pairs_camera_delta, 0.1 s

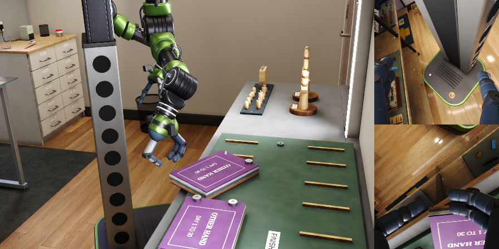R -61 112 1231, 5 92 38, 76 -28 59, 32, tips 0 -25 129, 12 24 130, -12 24 131. L -158 -114 1870, -18 91 -37, -71 14 69, 126, tips 0 75 145, 12 -74 147, -12 -74 147. Base. Camera 612, -4 -93 -37

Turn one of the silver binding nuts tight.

R: position x=+1 y=+29 z=+3 rotation rx=-0.5 ry=-1.1 rz=-0.3 grip=+1 thumb thumb_x=+0 thumb_y=+0 thumb_z=+0 index index_x=+0 index_y=+0 index_z=+0 middle middle_x=+0 middle_y=+1 middle_z=+0 | L: position x=+0 y=+0 z=+0 | base forward=+0 left=+0 turn_left=+0.0
